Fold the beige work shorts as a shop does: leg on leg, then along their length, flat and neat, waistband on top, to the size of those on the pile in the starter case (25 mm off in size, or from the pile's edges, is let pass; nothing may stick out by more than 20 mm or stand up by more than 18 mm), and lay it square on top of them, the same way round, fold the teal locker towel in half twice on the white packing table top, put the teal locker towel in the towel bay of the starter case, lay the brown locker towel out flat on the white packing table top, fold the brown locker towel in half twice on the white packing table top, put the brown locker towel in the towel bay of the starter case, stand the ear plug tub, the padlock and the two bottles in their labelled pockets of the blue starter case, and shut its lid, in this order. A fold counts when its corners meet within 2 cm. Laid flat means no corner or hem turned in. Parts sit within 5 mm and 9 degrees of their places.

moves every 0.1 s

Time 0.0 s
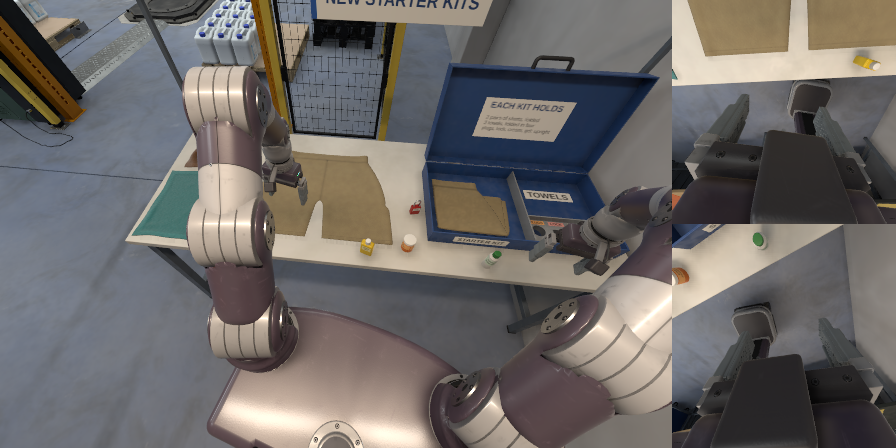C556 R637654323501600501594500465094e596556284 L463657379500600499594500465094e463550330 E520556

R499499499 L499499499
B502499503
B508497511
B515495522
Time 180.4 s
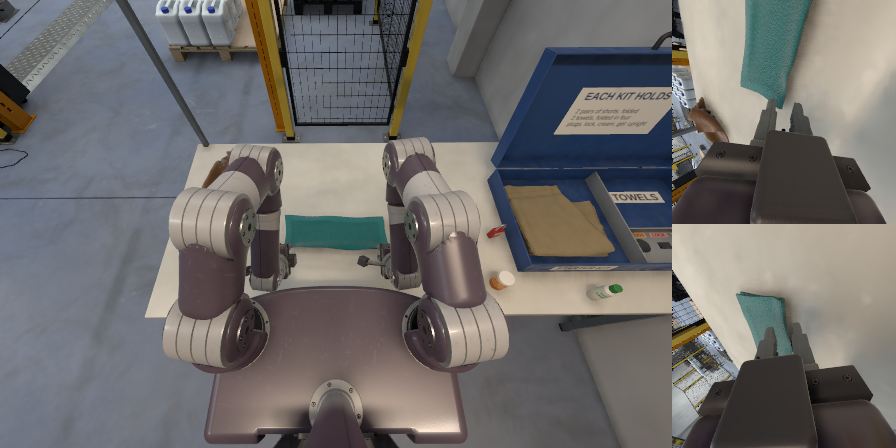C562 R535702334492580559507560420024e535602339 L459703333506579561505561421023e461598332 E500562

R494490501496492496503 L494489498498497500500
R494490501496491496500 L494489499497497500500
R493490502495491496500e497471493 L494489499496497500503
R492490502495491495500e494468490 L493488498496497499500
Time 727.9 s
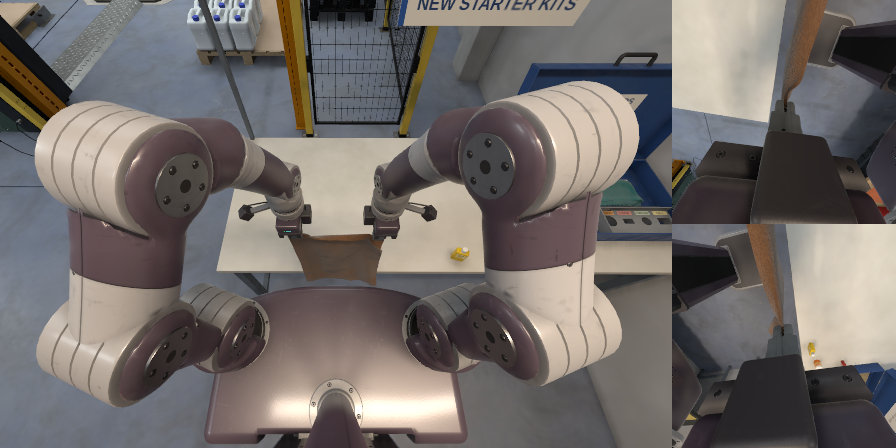C562 R525653324500600500501500600003e538538287 L474654324500600500500500400002e459541285 E500562

hold
hold
hold
hold
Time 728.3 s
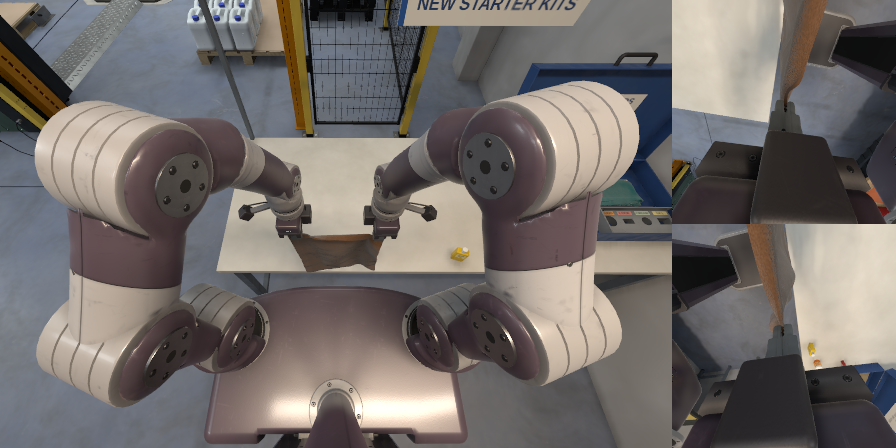C562 R525653324500600500501500600003e538538287 L474654324500600500500500400002e459541285 E500562

hold
hold
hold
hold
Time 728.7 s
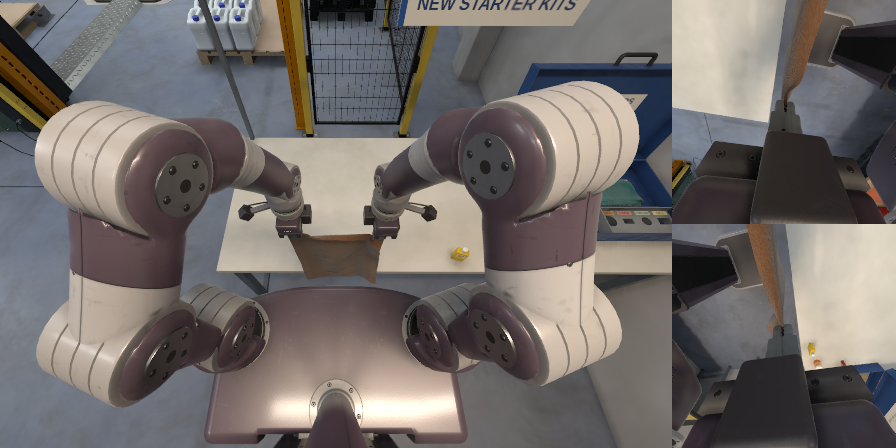C562 R525653324500600500501500600003e538538287 L474654324500600500500500400002e459541285 E500562

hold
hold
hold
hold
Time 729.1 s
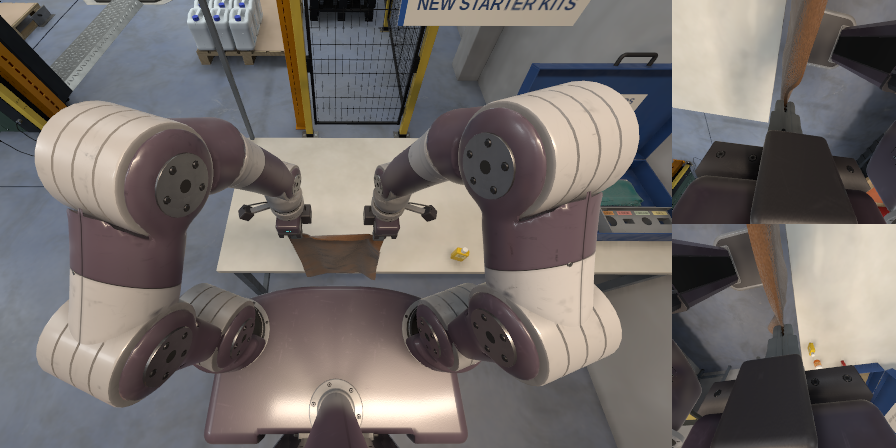C562 R525653324500600500501500600003e538538287 L474654324500600500500500400002e459541285 E500562

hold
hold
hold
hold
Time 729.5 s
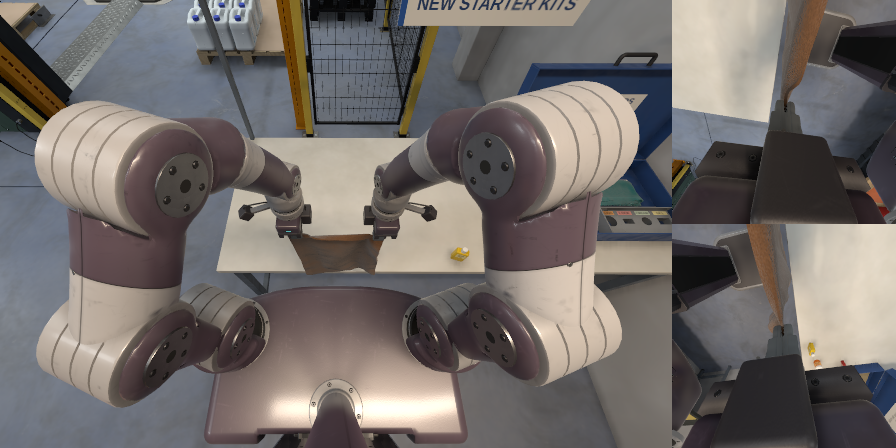C562 R525653324500600500501500600003e538538287 L474654324500600500500500400002e459541285 E500562

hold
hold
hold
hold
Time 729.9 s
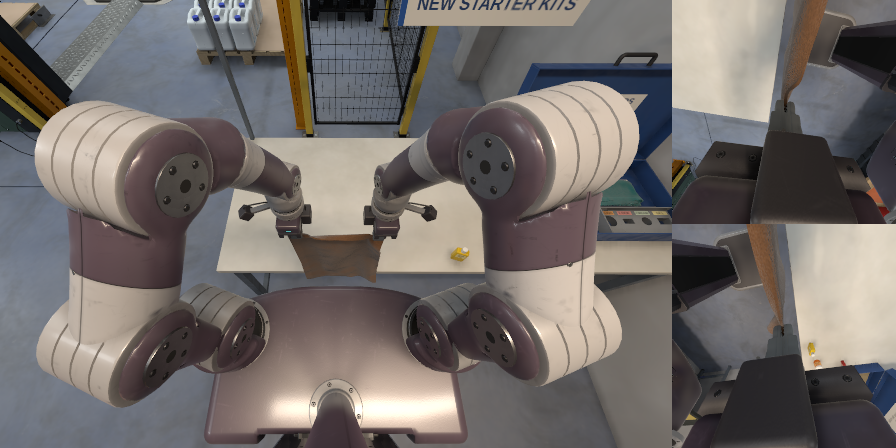C562 R525653324500600500501500600003e538538287 L474654324500600500500500400002e459541285 E500562

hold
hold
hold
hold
